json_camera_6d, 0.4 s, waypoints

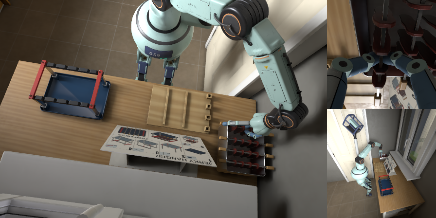R 368 89 891, -20 28 94, -60 72 -34, 71, tips 0 -10 147, 7 5 147, -97 56 127. Base. Camera 993, 10 -30 -95
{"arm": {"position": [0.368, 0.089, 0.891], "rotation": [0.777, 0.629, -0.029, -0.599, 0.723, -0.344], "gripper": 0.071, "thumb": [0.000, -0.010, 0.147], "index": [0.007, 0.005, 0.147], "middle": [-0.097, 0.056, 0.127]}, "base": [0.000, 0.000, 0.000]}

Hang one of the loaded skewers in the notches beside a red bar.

{"arm": {"position": [0.366, 0.062, 0.826], "rotation": [0.768, 0.640, -0.033, -0.611, 0.715, -0.341], "gripper": 0.057, "thumb": [0.000, -0.007, 0.145], "index": [0.003, -0.001, 0.144], "middle": [-0.098, 0.056, 0.126]}, "base": [0.000, 0.000, 0.000]}
